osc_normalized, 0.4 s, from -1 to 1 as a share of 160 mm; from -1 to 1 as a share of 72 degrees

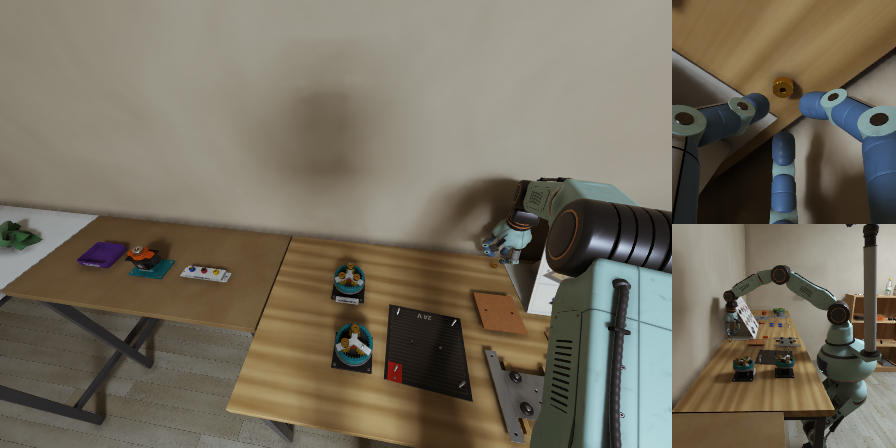R 565 -318 67, 8 -15 -99, 100 8 6, 26, tips 0 -20 146, 18 10 147, -18 10 146. Base. Camera 59 210 669, 74 0 -68, 0 -100 0

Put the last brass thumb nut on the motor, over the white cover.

[0.010, -0.022, -0.041, -0.001, 0.030, 0.109, 0.64, 0.000, 0.000, 0.000, 0.000, 0.000, 0.000, 0.000, 0.000, 0.000, 0.000, 0.000, 0.000]
